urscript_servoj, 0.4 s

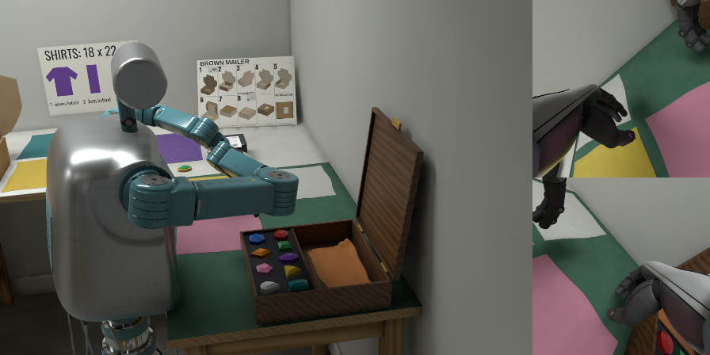R joints 88 -1 -92 104 41 -102 104, 438 79 73, 3 -1 -100, 100 -6 3, 29, tips 15 25 124, 21 68 125, 4 69 125. L joints 79 74 -82 135 43 -67 66, 450 272 73, 3 -1 -100, -100 6 -3, 29, tips 15 -25 124, 21 -69 125, 4 -69 125. Torso joints 268. Base. Camera -109 -1435 899, 32 86 -41, 93 -37 -5
servoj([1.5387, -0.0231, -1.6129, 1.8067, 0.7241, -1.7816, 1.8159]) # right
rq_move(178) # right
set_thumb([0.015, 0.025, 0.124]) # right
set_index([0.021, 0.068, 0.125]) # right
set_middle([0.004, 0.069, 0.125]) # right
servoj([1.3708, 1.2926, -1.4278, 2.3548, 0.7488, -1.1628, 1.1549]) # left
rq_move(178) # left
set_thumb([0.015, -0.025, 0.124]) # left
set_index([0.021, -0.069, 0.125]) # left
set_middle([0.004, -0.069, 0.125]) # left
set_torso([0.268])
set_base([0.000, 0.000, 0.0000])

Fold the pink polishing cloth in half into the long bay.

servoj([1.5236, -0.0433, -1.6105, 1.7789, 0.7221, -1.7635, 1.8085]) # right
rq_move(177) # right
servoj([1.3609, 1.3175, -1.4306, 2.3460, 0.7622, -1.1446, 1.1375]) # left
